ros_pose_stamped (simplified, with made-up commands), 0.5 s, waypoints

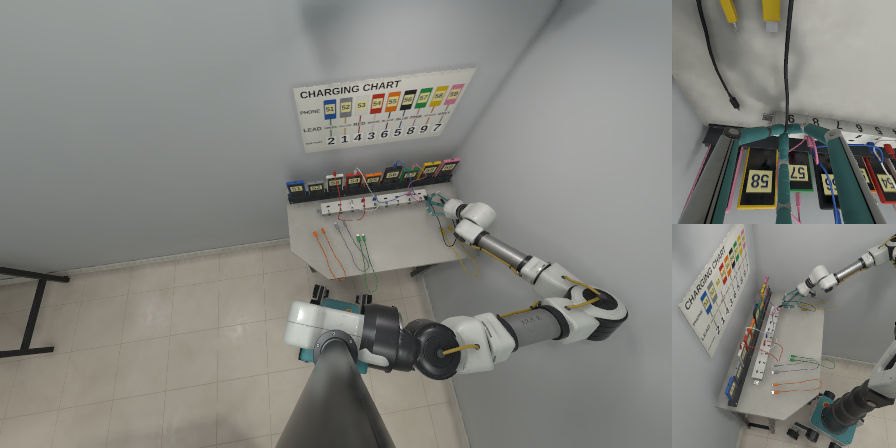R 606 -310 62, 51 34 -79, -16 94 31, 0, tips 0 -4 200, 4 5 201, -8 4 198. Base. Camera 37 0 1078, 35 8 -93, 20 -98 -1
pose: {position: {x: 0.6061, y: -0.3105, z: 0.0623}, orientation: {x: -0.032, y: 0.945, z: 0.173, w: 0.277}}
gripper: {position: 0.0003}
thumb: {thumb_x: 0.0000, thumb_y: -0.0040, thumb_z: 0.1998}
index: {index_x: 0.0043, index_y: 0.0048, index_z: 0.2006}
middle: {middle_x: -0.0080, middle_y: 0.0043, middle_z: 0.1982}
base: {forward: 0.0000, left: 0.0000, turn_left: 0.000}

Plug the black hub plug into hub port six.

pose: {position: {x: 0.5279, y: -0.2897, z: 0.0853}, orientation: {x: 0.022, y: 0.984, z: 0.084, w: 0.154}}
gripper: {position: 0.0025}
thumb: {thumb_x: 0.0000, thumb_y: 0.0076, thumb_z: 0.1946}
index: {index_x: -0.0113, index_y: -0.0066, index_z: 0.1931}
middle: {middle_x: 0.0019, middle_y: -0.0010, middle_z: 0.1941}
base: {forward: 0.0000, left: 0.0001, turn_left: 0.000}
